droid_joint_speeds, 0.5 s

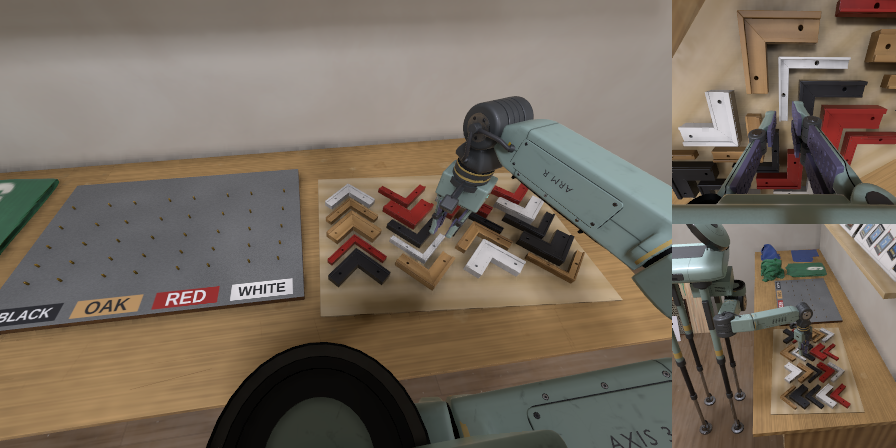R joints 98 104 -85 111 -75 90 -117, 570 -302 68, 0 0 -100, 76 65 0, 19. Torso joints 618. Base. Head -8 50. Camera 232 -11 523, 64 -9 -77, -14 -99 0

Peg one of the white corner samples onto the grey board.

[0.00, -0.01, -0.02, 0.01, -0.02, -0.01, 0.01, 0.84, 0.000, 0.000, 0.001, 0.000, 0.00, 0.00]
